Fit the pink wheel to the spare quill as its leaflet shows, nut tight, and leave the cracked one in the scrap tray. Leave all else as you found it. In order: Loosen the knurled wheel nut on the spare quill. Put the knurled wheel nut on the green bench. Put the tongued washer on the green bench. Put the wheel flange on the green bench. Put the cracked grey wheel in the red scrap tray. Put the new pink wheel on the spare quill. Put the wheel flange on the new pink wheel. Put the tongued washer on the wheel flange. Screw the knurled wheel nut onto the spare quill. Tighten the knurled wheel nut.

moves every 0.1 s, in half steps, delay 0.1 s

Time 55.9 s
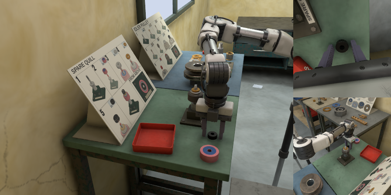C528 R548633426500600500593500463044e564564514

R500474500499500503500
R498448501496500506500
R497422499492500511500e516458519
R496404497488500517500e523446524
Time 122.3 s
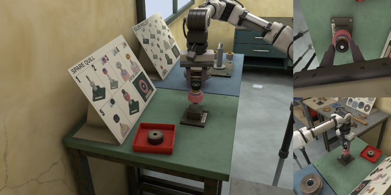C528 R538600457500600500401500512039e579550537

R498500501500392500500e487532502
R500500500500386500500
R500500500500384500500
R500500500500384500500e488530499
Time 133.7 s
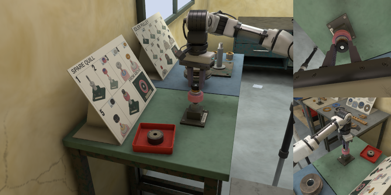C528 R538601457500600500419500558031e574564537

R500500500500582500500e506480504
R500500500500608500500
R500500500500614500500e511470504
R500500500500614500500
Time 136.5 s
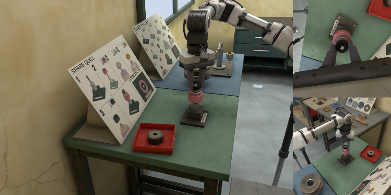C528 R538601457500600500401500489030e579549537

R499500503500536500500
hold
hold
R499500503501498502510
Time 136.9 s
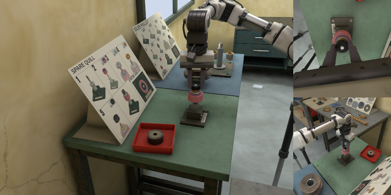C528 R538601457500600500401501515030e579549537

R499500503501498502509
hold
hold
hold
hold
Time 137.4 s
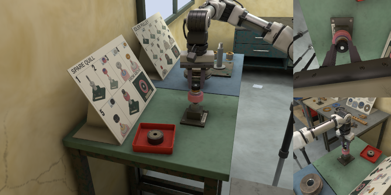C528 R538601457500600500401500515030e579549537

hold
R500500500
R499500498500496500500
R499500498500464500500
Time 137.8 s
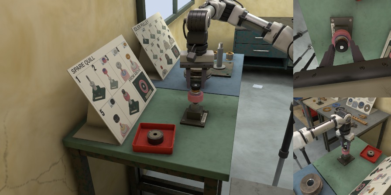C528 R538601457500600500401500514039e579549537

R500500500500422500500
R502500499502396499500e487532502
R500500500502390499500
R500500500500390500500e488530499
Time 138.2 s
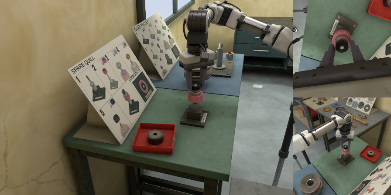C528 R538601457500600500413500451039e577555537

R500500500500390500500
R502500499500390500500e490528498
R500500500500390500500e492524497
R500500500500390500500e502494499
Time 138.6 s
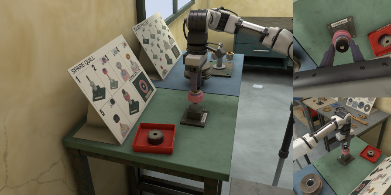C528 R538601457500600500474500403039e575561537

R500500500502390499500e502492499
R500500500502390499500e496506497
R500502500500390500500e500500500
R500502500500390500500e503494501
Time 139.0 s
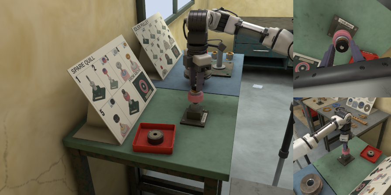C528 R538601457500600500551500414039e575561537

R501498502500390500500
R500500500500388500500e502494499
R500502500500390500500e502492499
R500498500500390500500e497504499
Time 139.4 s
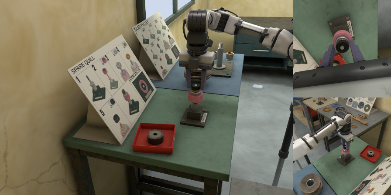C528 R538601457500600500594500467039e575561537

R499500498500390500500e500498500
R500502500500390500500e502494499
R501500502500390500500e497508499
R500498500500390500500e502494499
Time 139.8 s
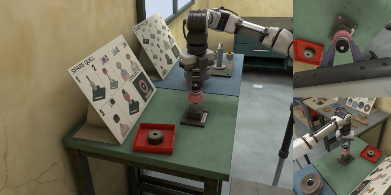C528 R538601457500600500585500553039e575561537

R500500500500390500500e502494499
R500500500501390502500
R500500500500388500500e497504499
R500502500500388500500e502492499
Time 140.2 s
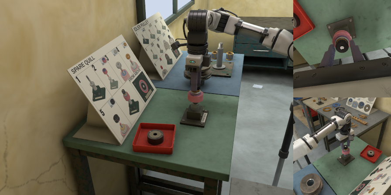C528 R538601457500600500522500598039e575561537

R500498500500390500500
R500500500500390500500e500500500
R500500500500392500500e503490501
R501500502500426500500
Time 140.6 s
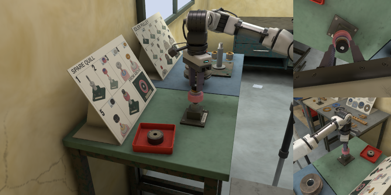C528 R538601457500600500446500584039e575560537

R500500500500468500500
hold
R500500500500500500461
hold
hold
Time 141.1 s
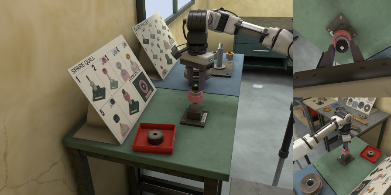C528 R538601457500600500434500575039e575561537

hold
hold
hold
R500500500500504500500
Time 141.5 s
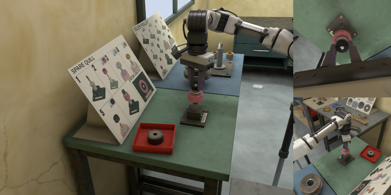C528 R538601457500600500434500576031e575561537

R500500500500536500500e504486500
R500500500500580500500
R500500500500606500500e512468501
R498500501500612500500
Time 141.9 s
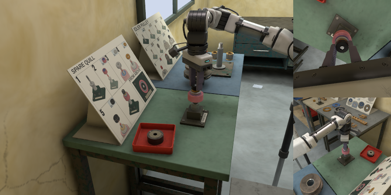C528 R538601457500600500476500597031e576557537

R498500501500614500500e513464500
R498500501500614500500
R500500500500614500500e506484499
R498500501500614500500
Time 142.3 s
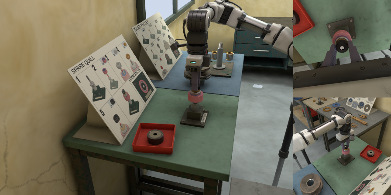C528 R538601457500600500555500584031e578552537

R498500501500614500500e502496499
R498500501500614500500e498504501
R498500501500614500500
R500500500500612500500e500500500
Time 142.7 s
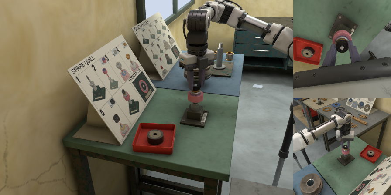C528 R538601457500600500598500517031e579551537

R498500501500612500500
R498500501500614500500e500500500
R498500501500614500500e498506501
R498500501500614500500
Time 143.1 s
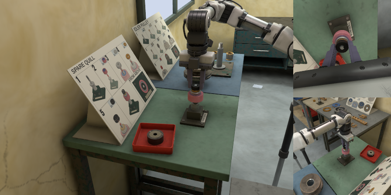C528 R538601457500600500586500449031e579551537

R498500501500614500500e497504499
R498500501500614500500
R498500501500614500500e498506501
R498500501500614500500
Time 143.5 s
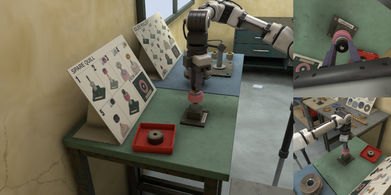C528 R538601457500600500511500401031e578551537

R498500501500614500500e504490498
R498500501501612502500e498504501
R498500501501590502500
R498500501500562500500
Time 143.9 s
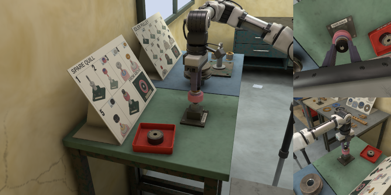C528 R538601457500600500440500420031e578551537

R498500501500544500500
R498500501500540500500
R498500501500540500500e496510502
R498500501500540500500e492520502
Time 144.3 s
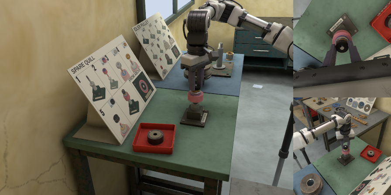C528 R538601457500600500419500441031e579551537

R498500501500532500500
R498500501500522500500
R500500500500516500500
R500500500500498500500
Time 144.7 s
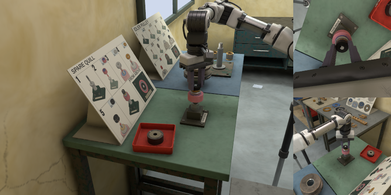C528 R538601457500600500410500456031e578552537

hold
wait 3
R500500500500498500515
hold
hold
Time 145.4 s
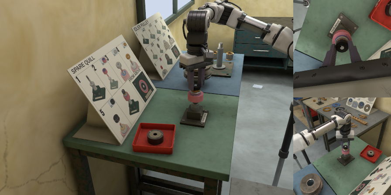C528 R538601457500600500412500453031e578552537

R500500500500498500500
hold
hold
R500496500
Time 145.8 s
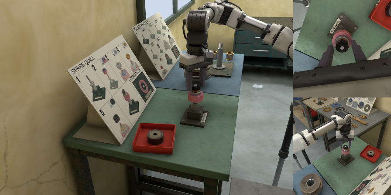C528 R538601457500600500412500453046e578552537

R500476500
R502452499
R507430501
R514422502499504503511e520460499
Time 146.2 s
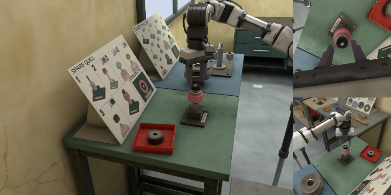C528 R538595457500600500412500453046e578551537

R518434504495514512500e527464513
R516452505491522518520e527482527
R519464506489526519500e530490532
R522466507489526519510e531488531
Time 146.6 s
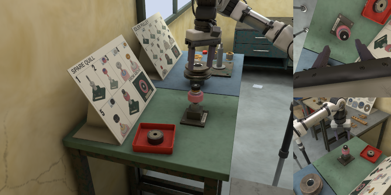C528 R542581458489599495407488465066e585544541

R526466507490526521500e526496529
R525468505490524521505e518506527
R519476506492520515500e514504520
R512482505494516510500
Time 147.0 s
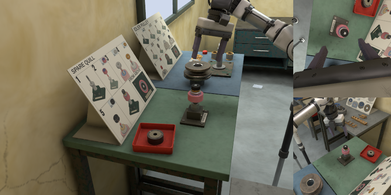C528 R547575460474596492405473483081e589544546

R506490504
hold
hold
hold
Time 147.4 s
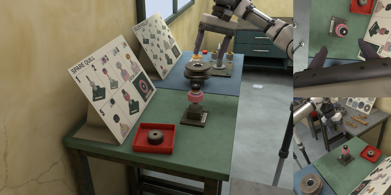C528 R548573460472596491405471487081e591543547

hold
hold
hold
hold
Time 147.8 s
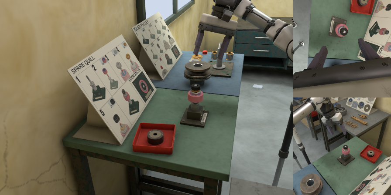C528 R548573460472596492405471487081e590543547

hold
hold
hold
hold
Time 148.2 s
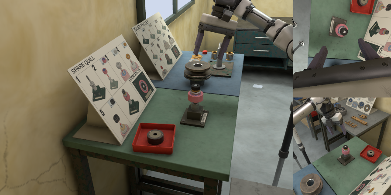C528 R548573460472596492405471487081e590543547

done
